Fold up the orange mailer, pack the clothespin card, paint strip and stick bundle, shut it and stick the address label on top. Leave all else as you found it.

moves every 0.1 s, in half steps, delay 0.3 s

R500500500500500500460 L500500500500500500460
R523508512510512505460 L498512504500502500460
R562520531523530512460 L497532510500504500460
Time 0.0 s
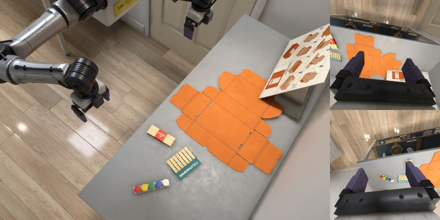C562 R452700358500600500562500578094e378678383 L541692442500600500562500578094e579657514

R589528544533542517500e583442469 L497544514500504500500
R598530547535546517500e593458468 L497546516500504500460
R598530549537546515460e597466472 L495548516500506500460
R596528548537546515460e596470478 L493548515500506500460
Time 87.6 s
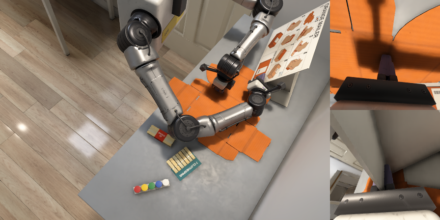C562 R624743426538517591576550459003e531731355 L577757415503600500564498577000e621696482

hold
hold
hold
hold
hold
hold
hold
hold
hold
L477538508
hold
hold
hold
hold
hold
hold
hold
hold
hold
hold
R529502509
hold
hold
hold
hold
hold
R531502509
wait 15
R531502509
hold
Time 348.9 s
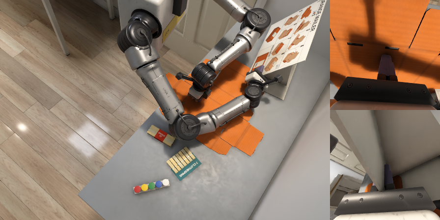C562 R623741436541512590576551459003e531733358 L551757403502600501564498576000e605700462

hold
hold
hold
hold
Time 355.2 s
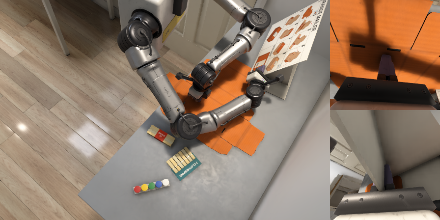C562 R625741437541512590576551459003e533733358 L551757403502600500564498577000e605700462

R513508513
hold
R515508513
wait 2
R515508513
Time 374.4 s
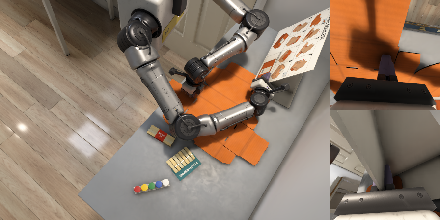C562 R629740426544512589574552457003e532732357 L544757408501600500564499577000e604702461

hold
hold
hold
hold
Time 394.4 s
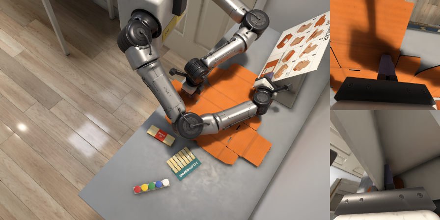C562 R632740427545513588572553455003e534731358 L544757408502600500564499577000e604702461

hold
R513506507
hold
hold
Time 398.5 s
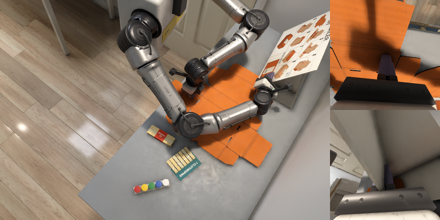C562 R633740426545513588573552455003e535732359 L544757408502600500564499577000e604702461

hold
hold
R513506509
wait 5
R513506507
hold
hold
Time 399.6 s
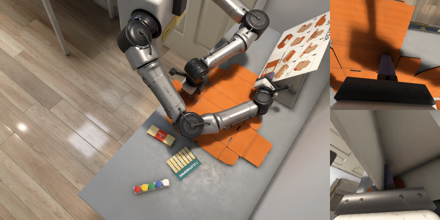C562 R633740427545513588573552455003e535732359 L544757408502600500564499577000e604702461

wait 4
R513506509
hold
hold
hold
R513506507
hold
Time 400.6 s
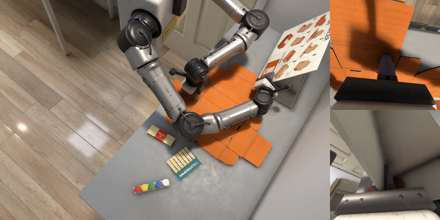C562 R633740427545513588573552455003e535732359 L544757408502600500564499577000e604702461

hold
hold
hold
hold
R515506507
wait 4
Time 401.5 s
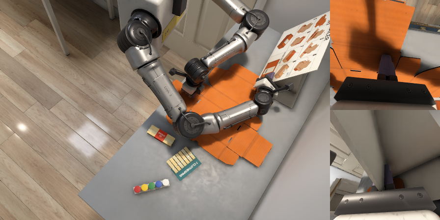C562 R633740427545513588573552455003e535731359 L544757408502600500564499577000e604702461

hold
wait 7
R515506509
hold
hold
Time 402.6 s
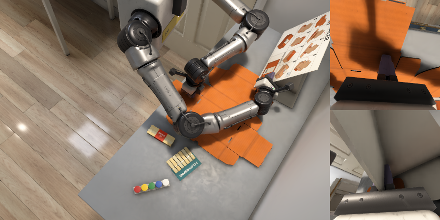C562 R633740427545513588573552455003e535731359 L544757408502600500564499577000e604702461

hold
hold
hold
hold
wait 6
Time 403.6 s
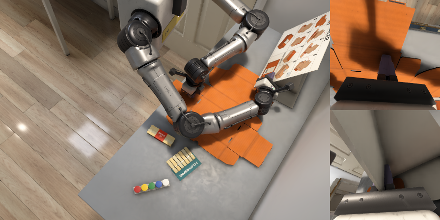C562 R633740427545513588573552455003e535731359 L544757408502600500564499577000e604702461

hold
R515506509
hold
hold
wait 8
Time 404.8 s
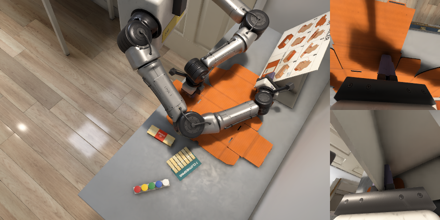C562 R634740427545513588573552455003e536731360 L544757408502600500564499577000e604702461

R515506509
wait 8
R515506509
hold
hold
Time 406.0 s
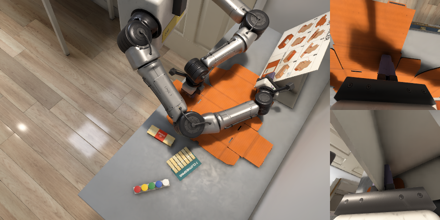C562 R634740427545513588573552455003e536731360 L544757408502600500564499577000e604702461

R515508509
hold
hold
R515508509
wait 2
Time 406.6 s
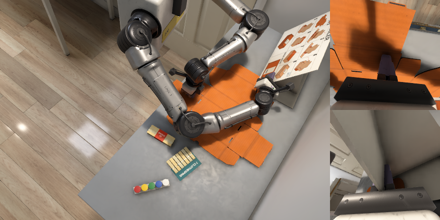C562 R634740427545513588573552455003e536731360 L544757408502600500564499577000e604702461

hold
R515510509
hold
hold
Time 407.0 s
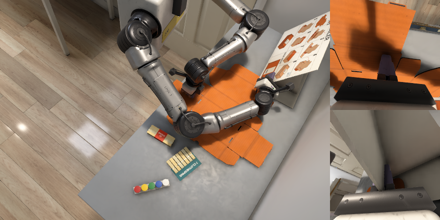C562 R634740427545513588573552455003e536732360 L544757408502600500564499577000e604702461

R515508509
hold
hold
hold
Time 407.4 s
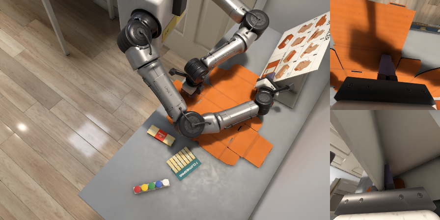C562 R634740427545513588573551455003e536732360 L544757408502600500564499577000e604702461

R515510509
hold
hold
hold
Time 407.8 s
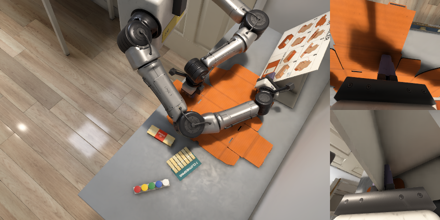C562 R634740426545513588573552455003e536732360 L544757408502600500564499577000e604702461

R515510509 L481530508
hold
hold
hold
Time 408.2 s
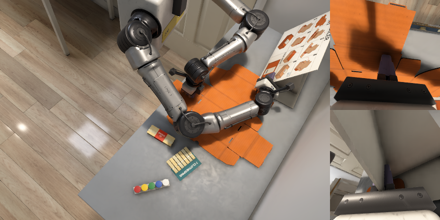C562 R634740426545513588573551455003e536732360 L544757408502600500564499577000e604702461

hold
R515510509
hold
R515512509
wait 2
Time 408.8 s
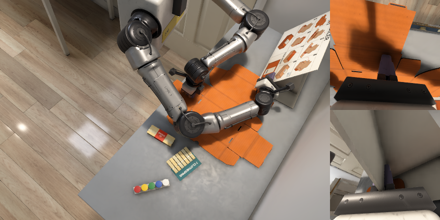C562 R634740426545513588573551455003e536732360 L544757408502600500564499577000e604702461

hold
hold
hold
hold
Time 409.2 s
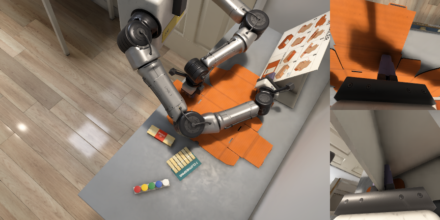C562 R634740426545513588573551455003e536732360 L544757408502600500564499577000e604702461

hold
hold
R517510512
hold
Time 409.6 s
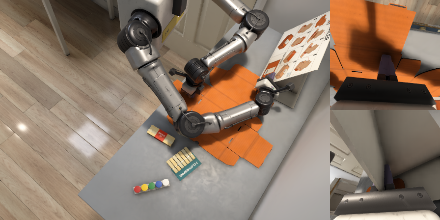C562 R634740426545513588573551455003e536732360 L544757408502600500564499577000e604702461

hold
hold
hold
hold
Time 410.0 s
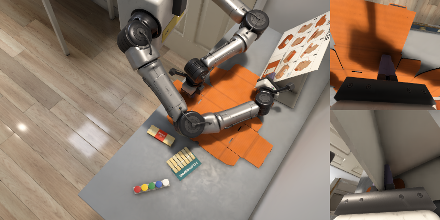C562 R634740426545513588574551455003e536732360 L544757408502600500564499577000e604702461

hold
hold
hold
hold
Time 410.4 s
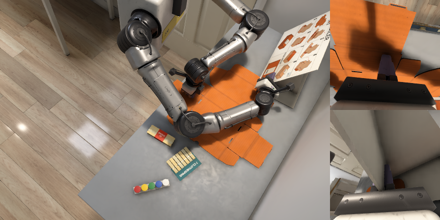C562 R634740426545513588574551455003e536732360 L544757408502600500564499577000e604702461

hold
hold
hold
hold
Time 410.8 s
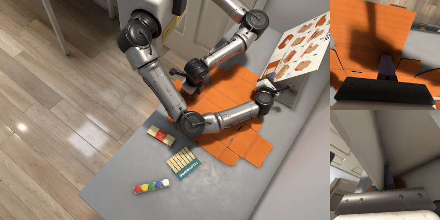C562 R634740426545512588574551455003e536732360 L544757408502600500564499577000e604702461

hold
hold
hold
R517512512
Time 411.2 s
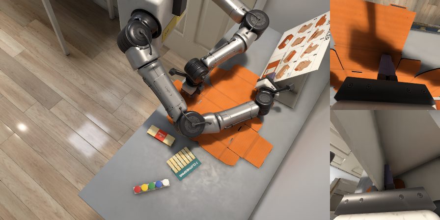C562 R635740426545512588574551455003e536732360 L544757408502600500564499577000e604702461

hold
hold
hold
hold
hold
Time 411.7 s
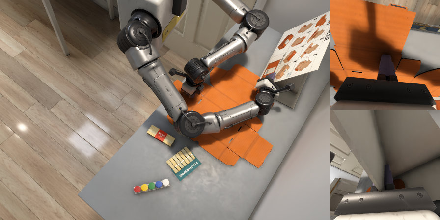C562 R635740426545512588574551455003e536732361 L544757408502600500564499577000e604702461

hold
hold
hold
hold
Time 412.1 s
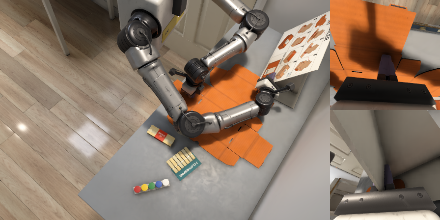C562 R635740426545512588574551455003e536732361 L544757408502600500564499577000e604702461

hold
hold
hold
hold
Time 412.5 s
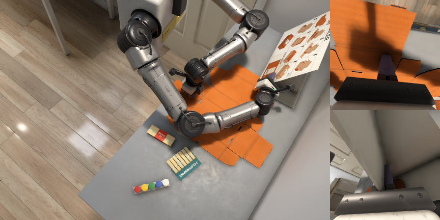C562 R635740426545512588574551455003e536732361 L544757408502600500564499577000e604702461

R517510512
hold
hold
hold
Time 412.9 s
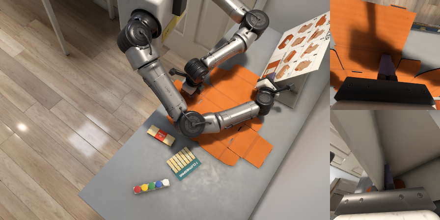C562 R635740426545512588574551455003e536732361 L544757408502600500564499577000e604702461

R517512512
hold
hold
hold
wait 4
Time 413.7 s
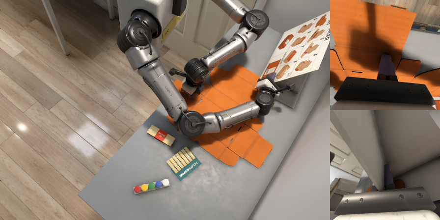C562 R635740426545512588574551456003e536732361 L544757408502600500564499577000e604702461

hold
hold
R517512512
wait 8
R517512512
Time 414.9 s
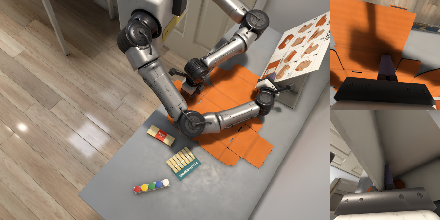C562 R635740426545512589574551456003e537732361 L544757408502600500564499577000e604702461

hold
hold
hold
hold
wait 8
